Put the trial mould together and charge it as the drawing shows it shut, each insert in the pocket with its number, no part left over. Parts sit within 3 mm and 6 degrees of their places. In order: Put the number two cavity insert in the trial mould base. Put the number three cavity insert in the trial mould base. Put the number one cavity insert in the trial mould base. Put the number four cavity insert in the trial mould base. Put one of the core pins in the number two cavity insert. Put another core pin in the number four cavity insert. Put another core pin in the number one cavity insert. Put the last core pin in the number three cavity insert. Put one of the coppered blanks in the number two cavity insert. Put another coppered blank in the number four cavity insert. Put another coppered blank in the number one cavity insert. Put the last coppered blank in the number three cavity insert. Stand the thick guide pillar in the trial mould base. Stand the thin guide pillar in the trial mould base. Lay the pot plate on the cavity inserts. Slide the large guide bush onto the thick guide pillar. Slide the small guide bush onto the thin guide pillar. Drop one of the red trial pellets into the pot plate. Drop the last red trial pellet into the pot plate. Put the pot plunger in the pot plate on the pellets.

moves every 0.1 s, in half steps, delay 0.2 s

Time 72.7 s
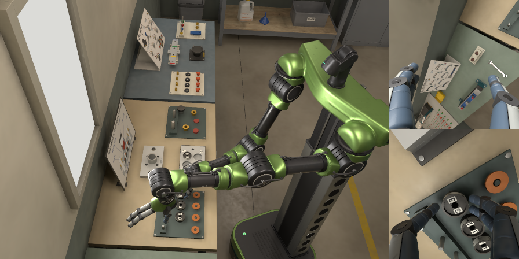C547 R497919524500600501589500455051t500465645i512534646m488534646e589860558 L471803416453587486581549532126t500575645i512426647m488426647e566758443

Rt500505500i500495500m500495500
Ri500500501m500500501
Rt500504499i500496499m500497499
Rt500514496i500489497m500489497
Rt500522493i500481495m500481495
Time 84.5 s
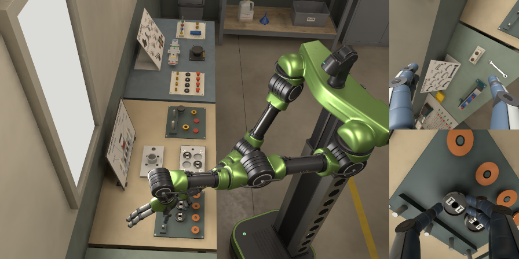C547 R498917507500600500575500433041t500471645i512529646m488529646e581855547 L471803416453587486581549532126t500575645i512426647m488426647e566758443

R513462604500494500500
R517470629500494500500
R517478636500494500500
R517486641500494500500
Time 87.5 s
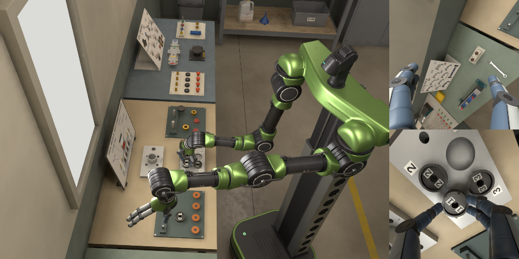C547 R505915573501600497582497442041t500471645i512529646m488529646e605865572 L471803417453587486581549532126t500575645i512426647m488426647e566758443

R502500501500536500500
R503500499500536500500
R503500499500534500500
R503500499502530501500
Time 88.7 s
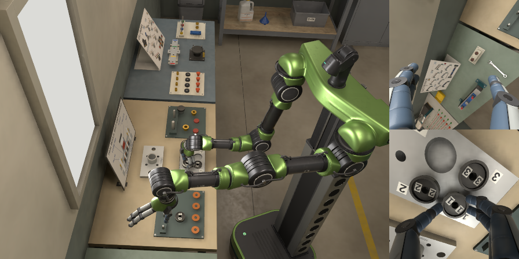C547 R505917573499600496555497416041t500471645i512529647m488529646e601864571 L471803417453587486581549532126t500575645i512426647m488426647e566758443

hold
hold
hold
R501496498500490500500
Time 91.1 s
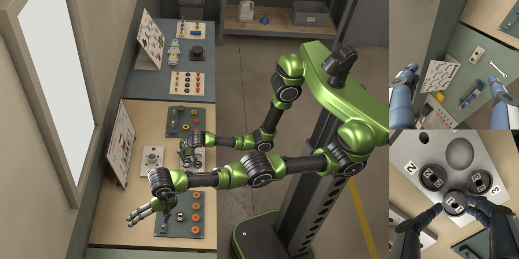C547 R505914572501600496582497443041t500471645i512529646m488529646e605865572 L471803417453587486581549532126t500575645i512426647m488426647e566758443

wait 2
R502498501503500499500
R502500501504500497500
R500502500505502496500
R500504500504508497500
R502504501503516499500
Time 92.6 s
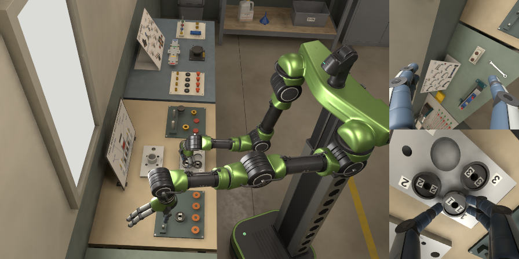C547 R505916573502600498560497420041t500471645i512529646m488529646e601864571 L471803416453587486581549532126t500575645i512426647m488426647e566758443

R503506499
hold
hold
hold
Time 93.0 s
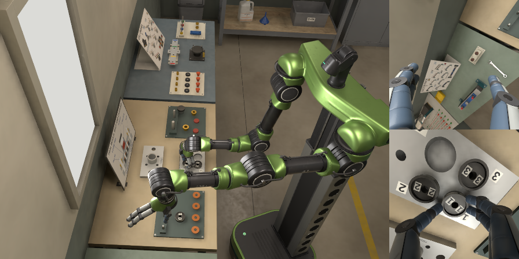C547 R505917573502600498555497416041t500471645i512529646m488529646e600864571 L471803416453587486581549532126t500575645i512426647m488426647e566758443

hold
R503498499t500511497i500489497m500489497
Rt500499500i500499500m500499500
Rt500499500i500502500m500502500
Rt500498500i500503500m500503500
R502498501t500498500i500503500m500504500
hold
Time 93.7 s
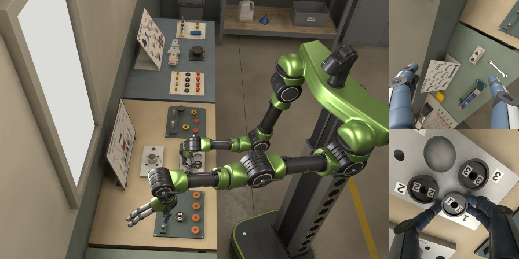C547 R505918573502600498555497416044t500468645i512530647m488530646e600864571 L471803416453587486581549532126t500575645i512426647m488426647e566758443

Ri500502500m500501500
Rt500499500m500501500
Rt500499500
Rt500498500
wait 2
R503486499t500497500i500503500m500503500
R502474497
R502466485
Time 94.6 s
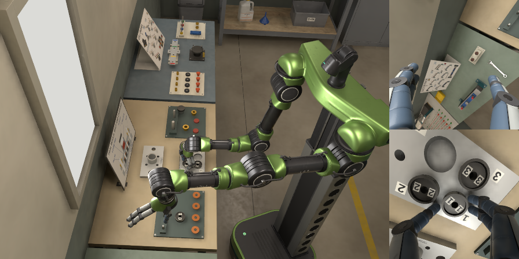C547 R505918573502600498555497416051t500465645i512533647m488534646e600864571 L471803416453587486581549532126t500575645i512426647m488426647e566758443

R498468467
R495472435
R493478407
R492484383502500501500
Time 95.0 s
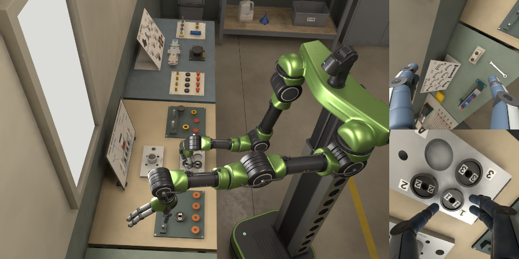C547 R505913569502600498555498416056t500463645i512536647m488536646e598864570 L471803417453587486581549532126t500575645i512426647m488426647e566758443

R491486373
R490488371
R491490369
R491494369
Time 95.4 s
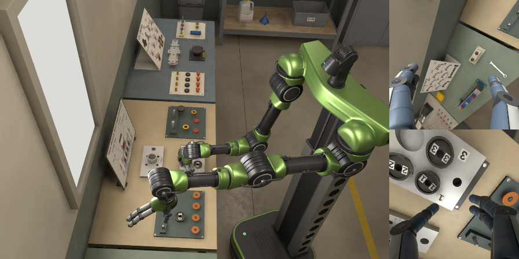C547 R503910550501600499555499416056t500463645i512536647m488536646e593862564 L471803416453587486581549532126t500575645i512426647m488426647e566758443

R490496371
R490500371499500502500
R490502371
R490504371
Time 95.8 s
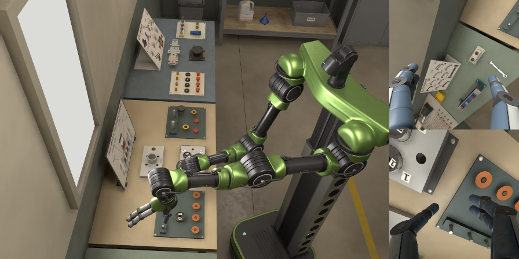C547 R501909528501600500555499416056t500463645i512536647m488536646e585858555 L471803416453587486581549532126t500575645i512426647m488426647e566758443

R489506372500500500500
R491508378
R492508388
R494510414499500502500
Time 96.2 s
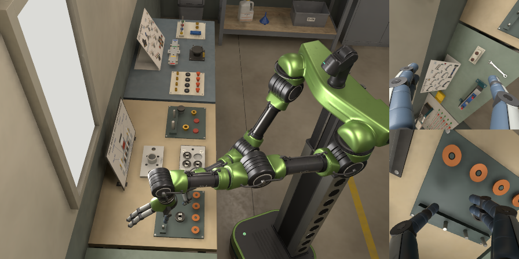C547 R499911506501600500555500416056t500463645i512536647m488536646e576851542 L471803416453587486581549532126t500575645i512426647m488426647e566758443

R497510441
R500512468
R502510485
R501506494
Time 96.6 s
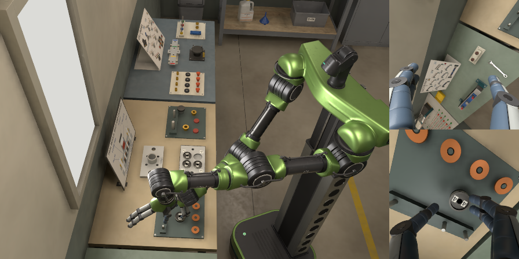C547 R498913491500600500555500416056t500463645i512536647m488536646e572844533 L471803416453587486581549532126t500575645i512426647m488426647e566758443

R503502499500500500500
R502500501
hold
hold
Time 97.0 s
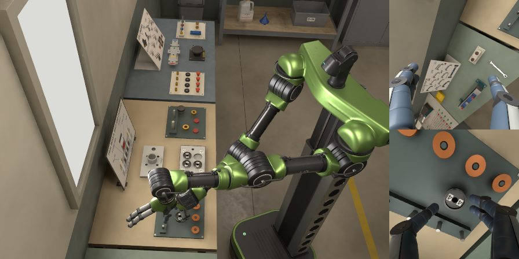C547 R498914490500600500555500416056t500463645i512536647m488536646e571843532 L471803416453587486581549532126t500575645i512426647m488426647e566757443

hold
hold
hold
R502498505
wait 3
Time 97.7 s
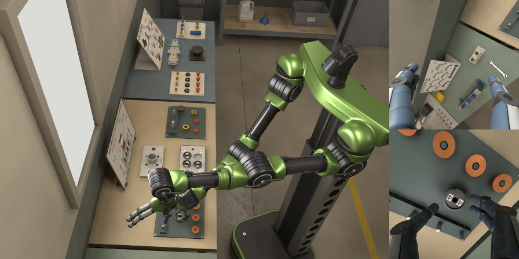C547 R498914490500600500555500416056t500463645i512536647m488536646e571843532 L471803416453587486581549532126t500575645i512426647m488426647e566758443

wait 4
R504508500
R504518500
R504522500
R504520500
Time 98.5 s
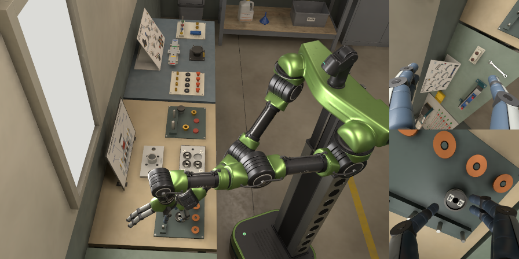C547 R498916490500600500555500416056t500463645i512536647m488536646e571843532 L471803416453587486581549532126t500575645i512426647m488426647e566758443

R504516500
R503512502
hold
hold
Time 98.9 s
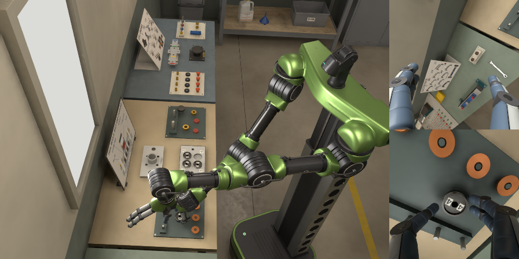C547 R498919490500600500555500416056t500463645i512536647m488536646e570842531 L471803416453587486581549532126t500575645i512426647m488426647e566758443

hold
Rt500504500i500496500m500496500
R502498501i500495500m500495500
Rt500505500i500495500
Rt500504500i500495500m500495500
Rt500504500i500495500m500495500
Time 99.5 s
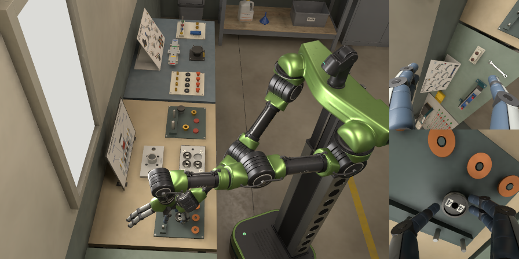C547 R498919490500600500555500416050t500466645i512533647m488533646e570842531 L471803416453587486581549532126t500575645i512426647m488426647e566758443

Rt500504500i500495500
Ri500497500m500498500
Rt500512497i500490497m500491498
Rt500521493i500483495m500484496
Rt500524492i500481494m500481495
Rt500524492i500480494m500480494
hold
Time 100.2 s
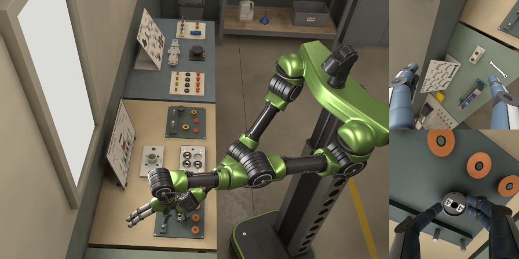C547 R498919490500600500555500416041t500471644i512529646m488529646e570842531 L471803416453587486581549532126t500575645i512426647m488426647e566758443

hold
R503488504
R503478506
R505466519
R511460538
R520458574
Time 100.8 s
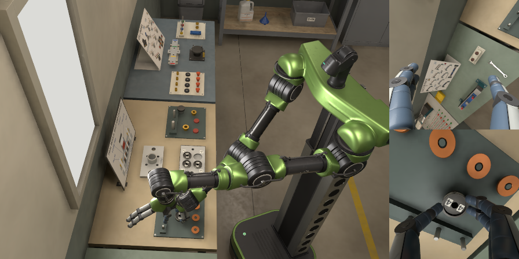C547 R498917490500600500555500416041t500471644i512529646m488529646e571843533 L471803416453587486581549532126t500575645i512426647m488426647e566758443

R528462605500502500500
R532470626
R534476634
R535480637
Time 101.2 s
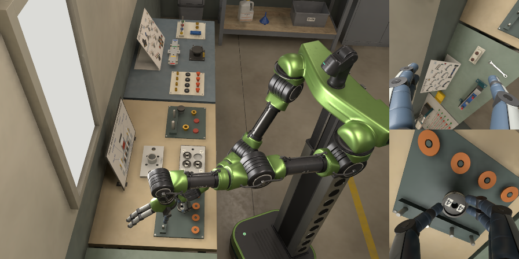C547 R502911505500600500554500416041t500471644i512529646m488529646e580853544 L471803416453587486581549532126t500575645i512426647m488426647e566757443

R535484637500502500500
R535488637
R536492635
R536494635
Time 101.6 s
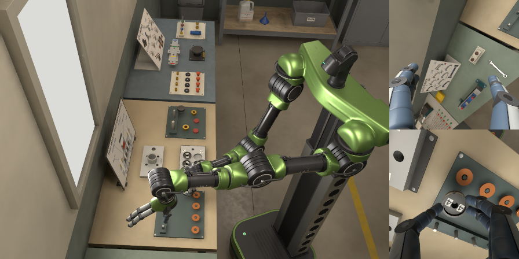C547 R507908529500600499553499415041t500471644i512529646m488529646e591861558 L471803416453587486581549532126t500575645i512426647m488426647e566758443

R536496635
R536496635502502501500
R536496635
R536498635
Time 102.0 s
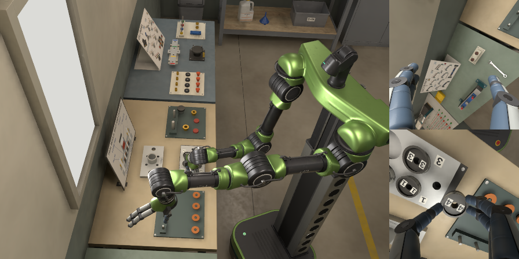C547 R513908552500600499553499415041t500471644i512529646m488529646e602864568 L471803416453587486581549532126t500575645i512426647m488426647e566758443

R534498634503502499500
R535500630
R531504621
R524514592
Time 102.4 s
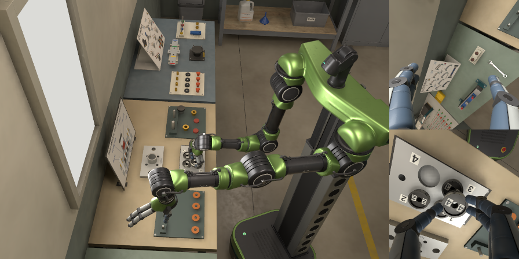C547 R518908572500600499552499415041t500471644i512529646m488529646e610865572 L471803417453587486581549532126t500575645i512426647m488426647e566758443

R517524560
R510524531
R507520513
R503510504
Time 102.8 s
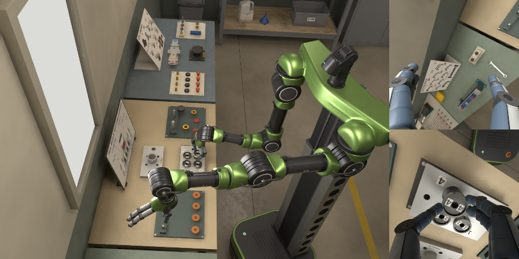C547 R521911587500600500552500415041t500471644i512529646m488529646e616865573 L471803417453587486581549532126t500575645i512426647m488426647e566758443

hold
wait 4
R502498497
hold
hold
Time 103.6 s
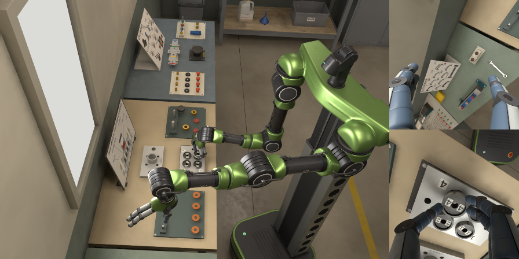C547 R521913588500600500552500415041t500471644i512529646m488529646e617865573 L471803417453587486581549532126t500575645i512426647m488426647e566758443

hold
R503496499
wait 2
R503498499498500499500
R501500498498502495500
R500502500499498493500
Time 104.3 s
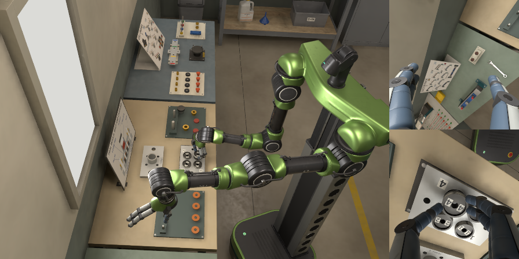C547 R521914588500600500552500415041t500471644i512529646m488529646e617865573 L471803417453587486581549532126t500575645i512426647m488426647e566758443

R500504500500492496500
R502504501501484498500
R503502499500474500500
R504500500500466500500
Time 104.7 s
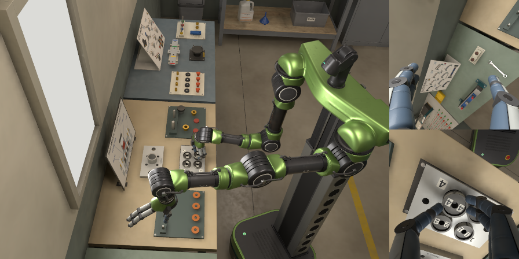C547 R521915587503600500555498417041t500471644i512529646m488529646e616865573 L471803417453587486581549532126t500575645i512426647m488426647e566758443

R503500499500464500500
R502500501500464500500
R502500501499468502500
R503502499499474502500
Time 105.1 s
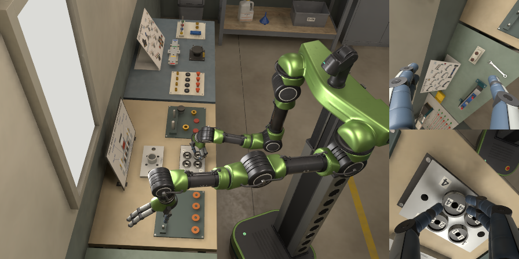C547 R521915587504600501571498429041t500471644i512529646m488529646e618865573 L471803417453587486581549532126t500575645i512426647m488426647e566758443

R503504499499480502500
R503508499500488500500
R503510499
R503496499500502500500
